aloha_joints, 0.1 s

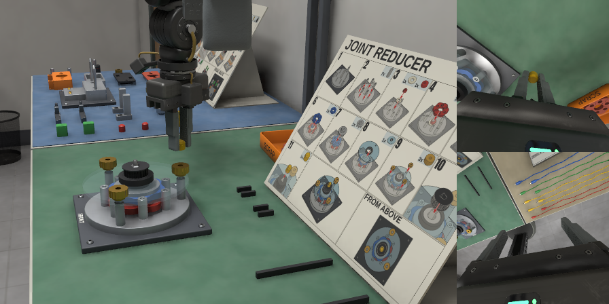R joints 143 33 -131 90 -84 42 134, 517 -350 370, 0 0 -100, 0 -100 0, 110. L joints 105 36 -122 99 -65 8 -80, 538 307 72, 0 0 -100, 77 64 0, 19. Torso joints 746. Base. Camera 481 -652 398, 14 93 -34, 99 -15 1
[1.831, 0.634, -2.134, 1.720, -1.137, 0.145, -1.391, 0.17, 2.492, 0.567, -2.290, 1.575, -1.464, 0.736, 2.335, 1.00, 0.746, 0.000, 0.000, 0.000]

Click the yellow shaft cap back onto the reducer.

[1.916, 0.616, -2.107, 1.785, -1.192, 0.205, -1.319, 0.00, 2.492, 0.566, -2.291, 1.571, -1.465, 0.738, 2.332, 1.00, 0.746, 0.000, 0.000, 0.000]
